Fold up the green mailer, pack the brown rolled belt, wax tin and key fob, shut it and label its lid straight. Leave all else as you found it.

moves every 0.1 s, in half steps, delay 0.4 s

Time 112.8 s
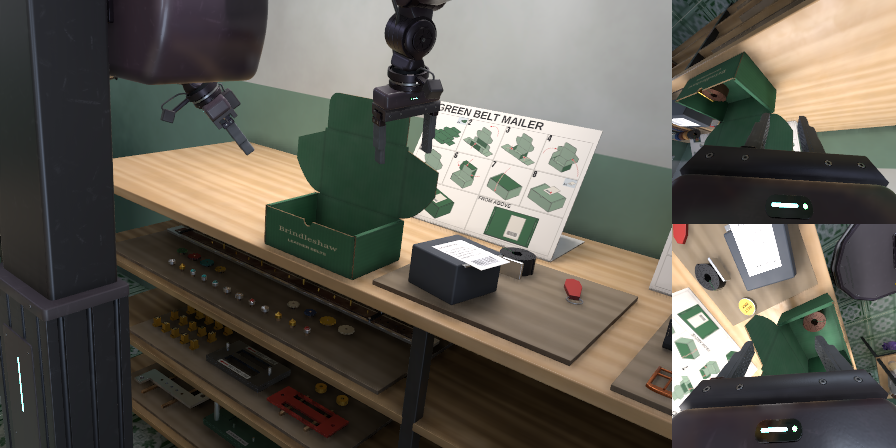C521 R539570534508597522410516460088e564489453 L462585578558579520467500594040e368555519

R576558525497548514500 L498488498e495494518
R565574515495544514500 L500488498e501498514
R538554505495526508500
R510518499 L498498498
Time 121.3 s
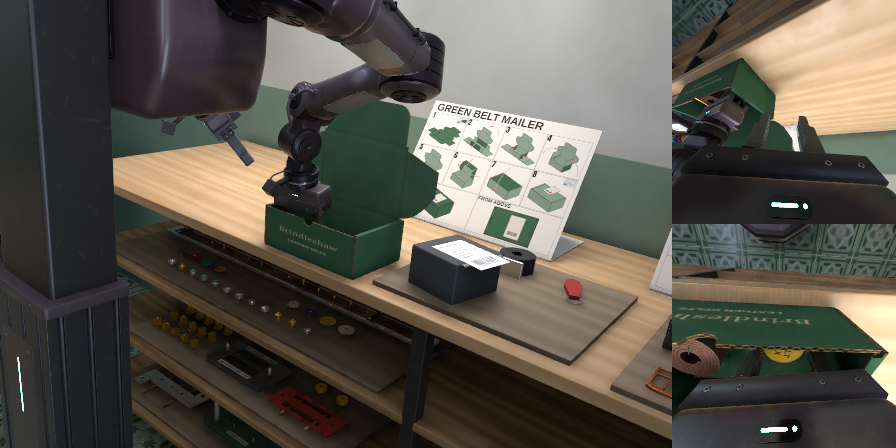C521 R495627557510598515416500554056e531529493 L462591578558579520467501594040e363561525

hold
R498464498e508478505
R498426498e516462505
R500396498e520450505
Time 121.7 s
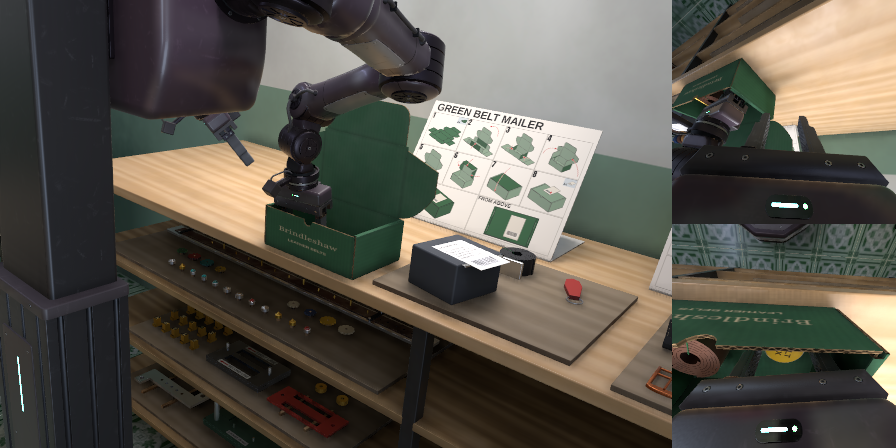C521 R495627557510598515416500554066e532529493 L462591578558579520467500594040e363562525

R504388494
R538418479508496495500
R577462461517492487500
R606492447519492483500
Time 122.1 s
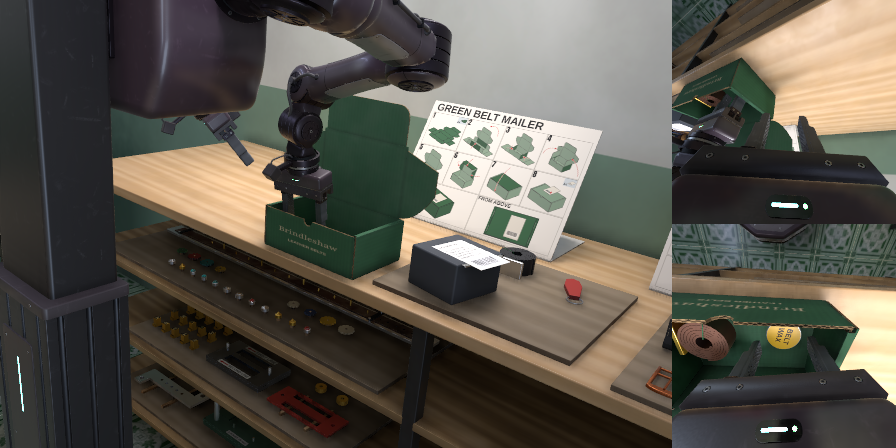C521 R495616557510598515416500554066e534525494 L462591578558579520467501594040e363561525

R618506440521490483500e577484397
R616506440521490483500
R610496444521490483500
R606490445521488481500e549478367
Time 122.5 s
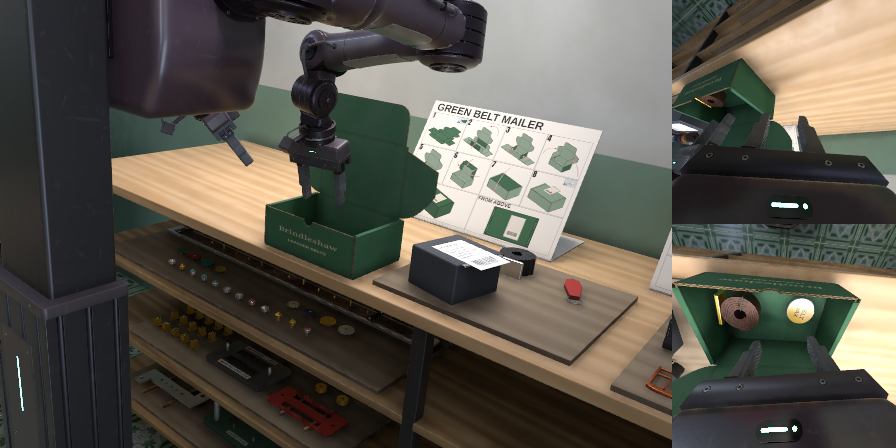C521 R506602552515596524414501551066e544517487 L462591578559579520467501594040e363561525

R608488447521488483500e534470364
R612488450517488485500e517474367
R613486454513488487500e504476380
R615490460507490492500e499478404
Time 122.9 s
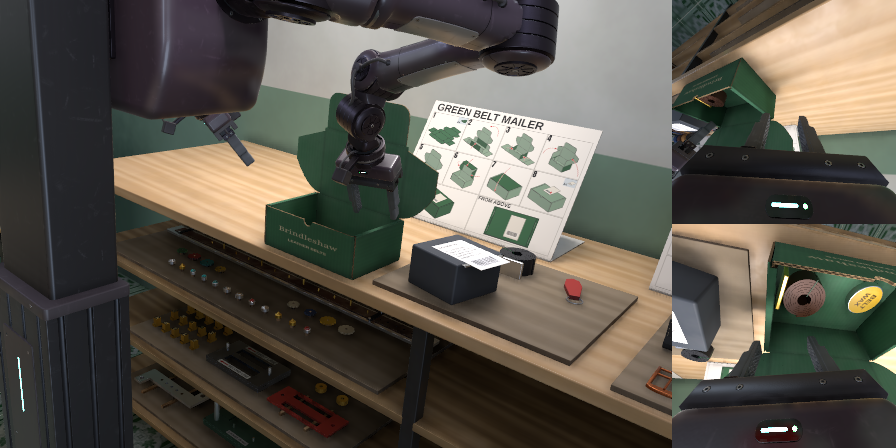C521 R531602540524588540410504544066e560513462 L463591578558579520467500595040e363561525

R615494466500492498500e495482433
R616502470494494504500e495488462
R616508474489496507500e499490488
R616512476487498509500e503490510
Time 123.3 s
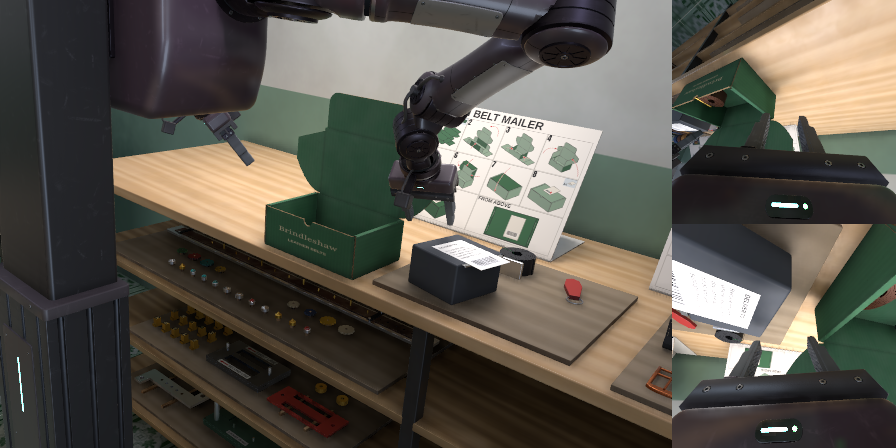C521 R556600529529580552408509537066e565507433 L463591578558579520467500594040e363561525

R616516476485498511500e506494532
R614520474483500513500
R610522474483500513500
R604522477485500513500
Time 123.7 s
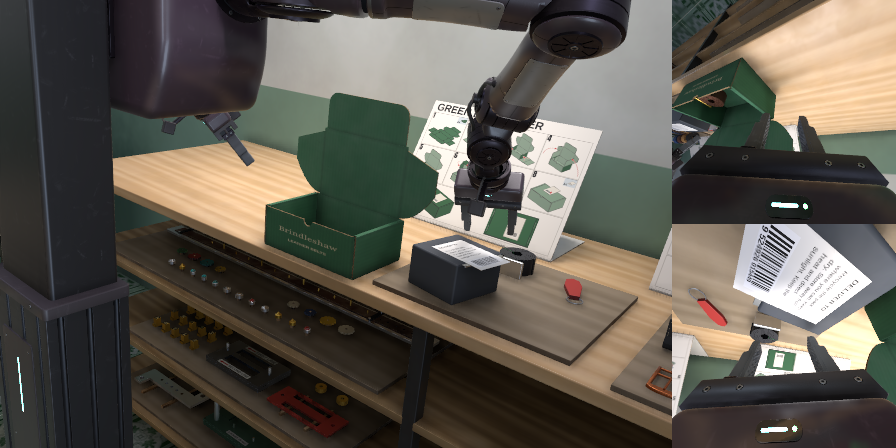C521 R582601523524584549406508533066e564504423 L463591578558579520467500594040e364561525

R600520479485502511500
R569514485489502507500
R529502492
hold
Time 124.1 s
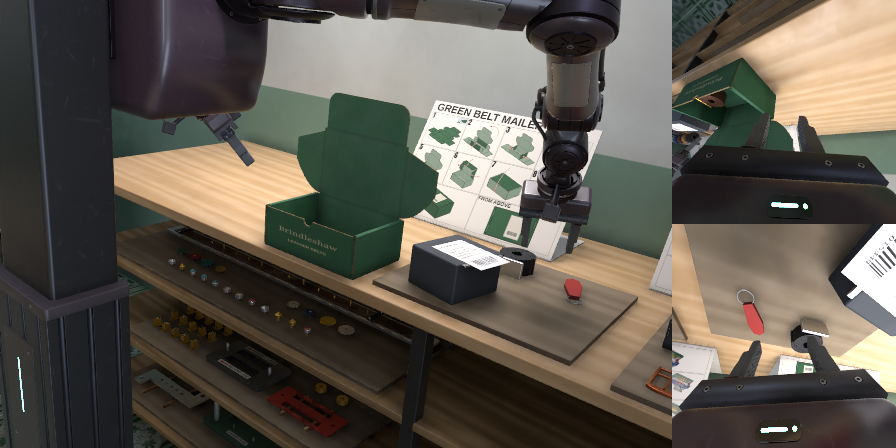C521 R608606518515591538405502531066e565504432 L463591578558579520467500594040e363562525

hold
R498498498
hold
R500506504
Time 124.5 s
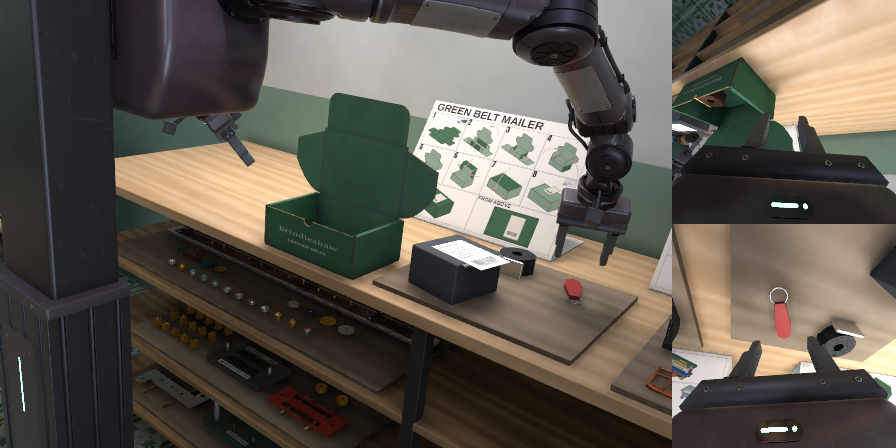C521 R620609516510594533405499531066e565508445 L463591578558579520467500594040e363561525

R503530512500498500500
R507552519500496498500
R507552519
R505542516
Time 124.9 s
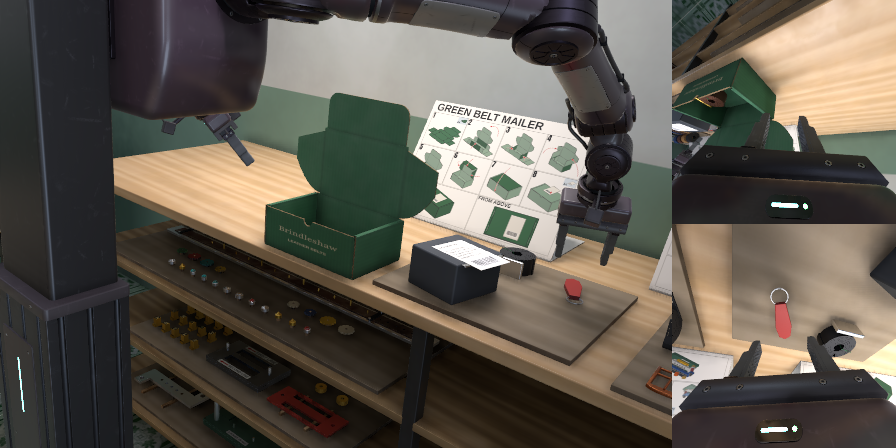C521 R620609516511594533405500532066e565508445 L463591578558579520467500594040e363561525

R503536512500500500500
R501532510
R498518506
hold
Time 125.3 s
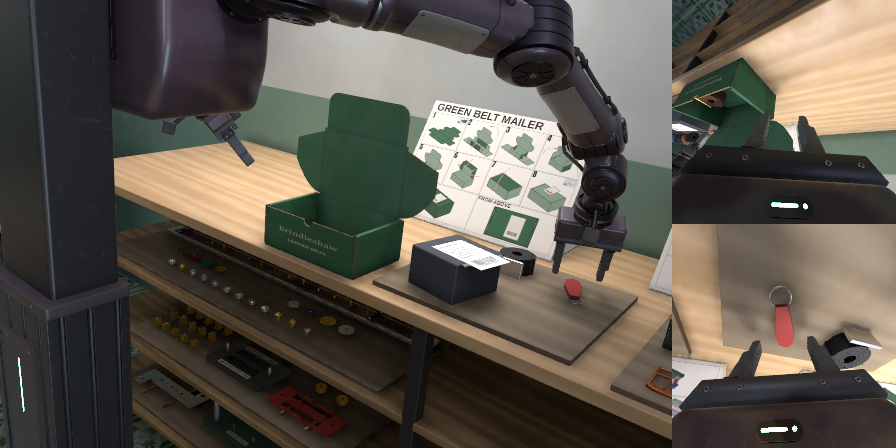C521 R622619520510594533405500530066e562515453 L463591578558579520467500594040e363562525

hold
R498496496500500500460
R498496498500500500460
R496498498500500500460
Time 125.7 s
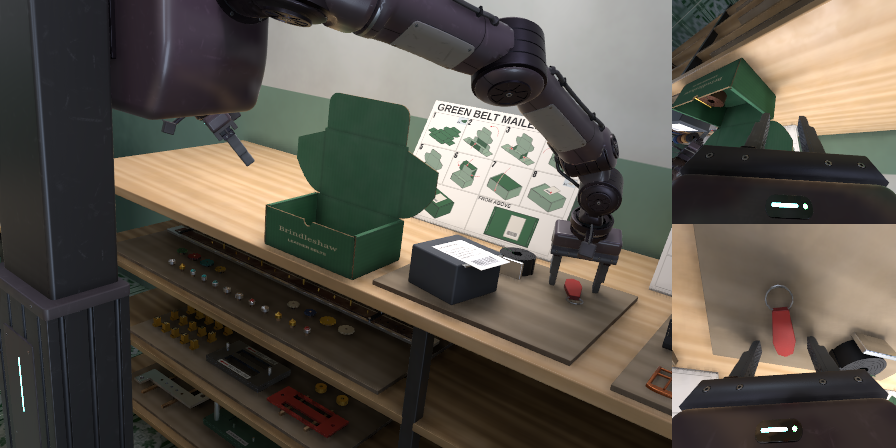C521 R622625522510594533405500530066e558523461 L463591578558579520467500594040e363561525

hold
hold
R496496498500500498460
R496496498500500498464
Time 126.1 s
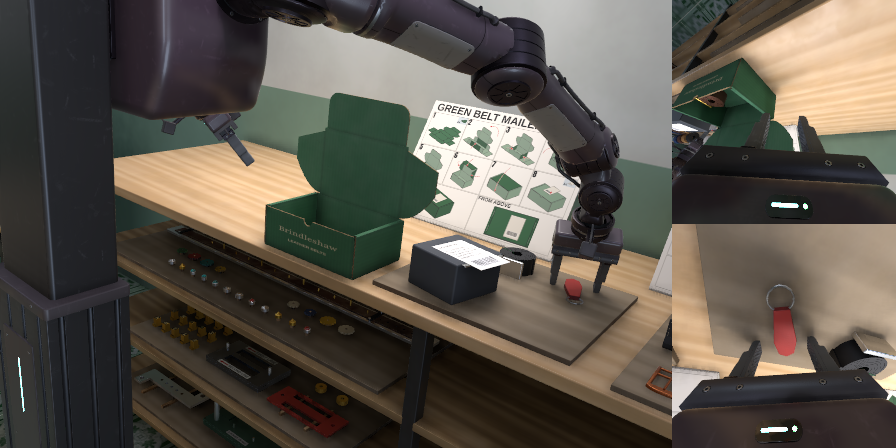C521 R622625522510594533405500530066e558523462 L463591578558579520467500594040e363561525

R498496498500500500500
hold
hold
hold
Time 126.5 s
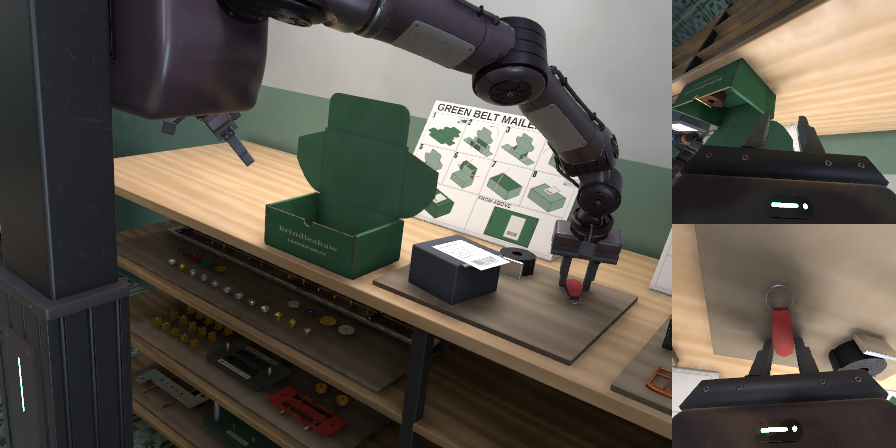C521 R622625522511594533405500530031e558522461 L463591578558579520467500594040e363561525

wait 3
R494496498
R492496499
hold
R496496498
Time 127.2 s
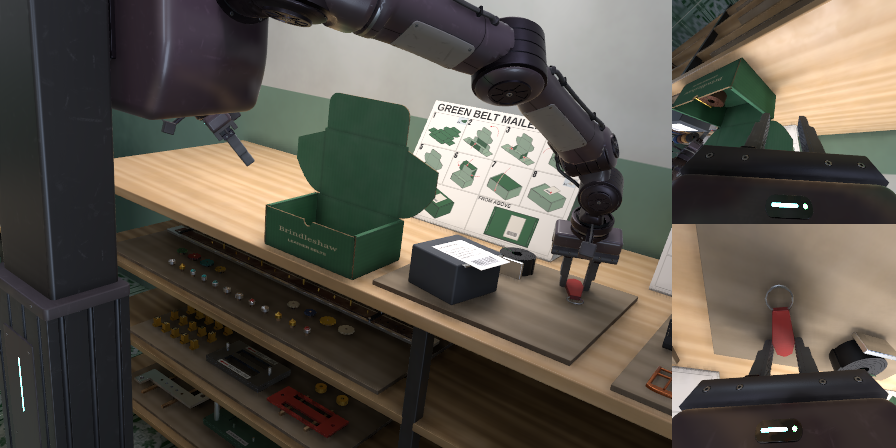C521 R622625522510594533405500530030e558522461 L463591578558579520467500594040e363561525

hold
hold
R496480498
R496452498
R480440495502500498500
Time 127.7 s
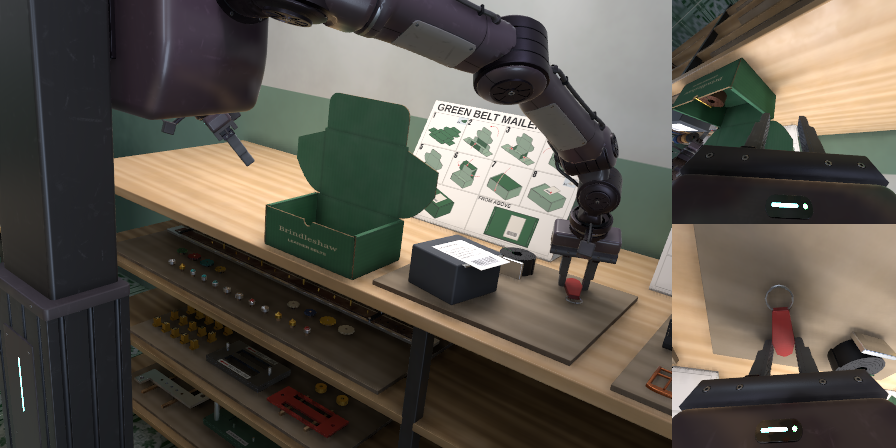C521 R622625522510594533405500530030e558522461 L463591578558579520467500594040e363561525

R452446493504498496500
R436450492506498494500e516472409
R424446493506500494500e507488406
R408440492507500492500e500484408
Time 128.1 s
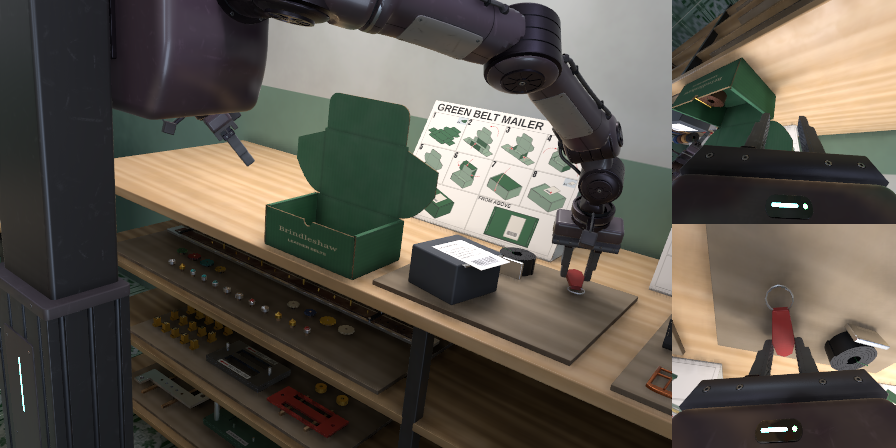C521 R622619522511594533405501530030e560518458 L463591578558579520467500594040e363561525

R396438493509498493500e496478418
R390440494508500495500
R386450498506502494500
R385456506506502496500
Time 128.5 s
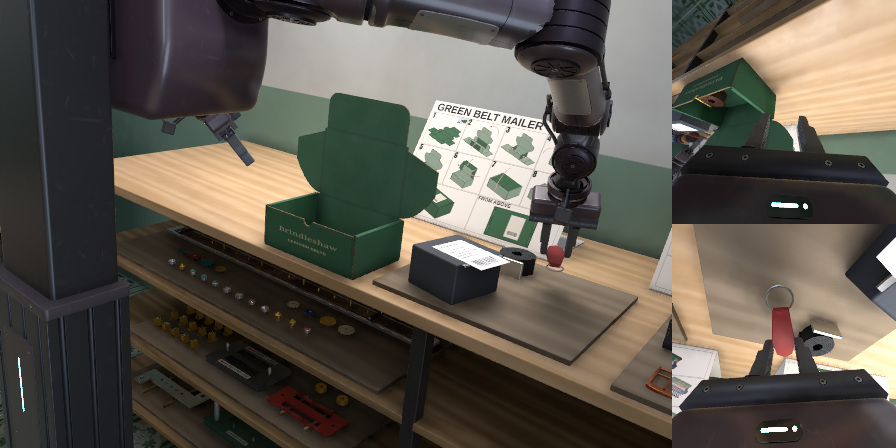C521 R607607520516592537405504530030e565510437 L463591578558579520467500594040e363561525

R383466512504504498500
R382474520502506500500e504498522
R382484530500506502500e510502551
R385494540500508502500e510506581
